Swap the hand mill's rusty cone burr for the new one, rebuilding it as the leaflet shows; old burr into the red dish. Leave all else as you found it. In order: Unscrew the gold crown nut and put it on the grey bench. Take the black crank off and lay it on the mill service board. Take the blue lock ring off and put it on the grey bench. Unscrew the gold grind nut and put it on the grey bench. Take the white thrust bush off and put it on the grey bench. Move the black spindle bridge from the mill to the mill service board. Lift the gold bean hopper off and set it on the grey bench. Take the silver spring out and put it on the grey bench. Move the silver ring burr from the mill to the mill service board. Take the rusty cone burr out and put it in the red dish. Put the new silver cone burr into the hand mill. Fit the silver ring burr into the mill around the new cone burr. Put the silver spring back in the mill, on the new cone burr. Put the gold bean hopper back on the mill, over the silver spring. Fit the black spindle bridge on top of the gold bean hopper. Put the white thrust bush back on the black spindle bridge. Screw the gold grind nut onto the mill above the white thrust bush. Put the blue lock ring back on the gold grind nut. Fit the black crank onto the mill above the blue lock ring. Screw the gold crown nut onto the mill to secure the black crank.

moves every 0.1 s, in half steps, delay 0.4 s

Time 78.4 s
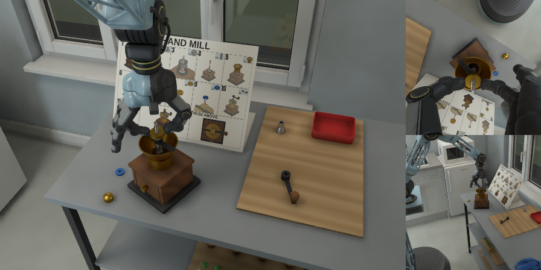C541 R469645419500600500400500495030t500471658i530595676m500525660r470598675e453507327

R500500500500600500500i500506495r500509493
R501500502500600500500i500508493
R501500502500600500500
R500498500500600500500i500505496r500501499
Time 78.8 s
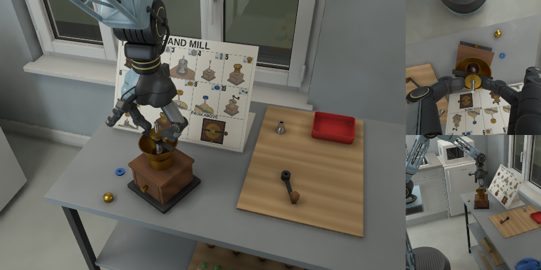C541 R469645419500600500420500560031t500471658i530616664m500526660r470617663e446506329

R500498500500600500500i500505496
R501500502500600500500i500505496
R501500502500600500500
R502500499500600500500
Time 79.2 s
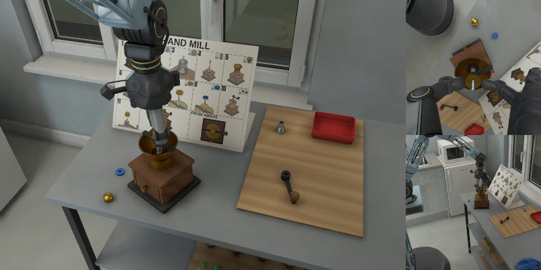C541 R469645419500600500479500598031t500472658i530620661m500526660r470624657e440505332

R500500500500600500500
R502502499500600500500
R500500500500600500500
R500500497500600500500
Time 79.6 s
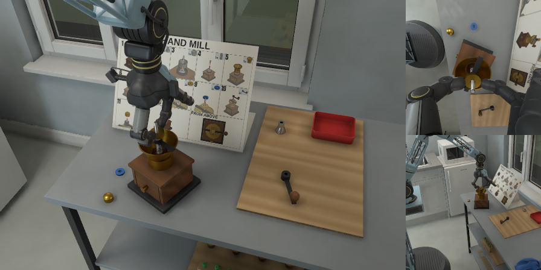C541 R469644420500600500547500588031t500472658i530624657m500526660r470623658e434505334

R502500499500600500500
R502502499500598500500
R500500500500598500500
R499500498500600500500
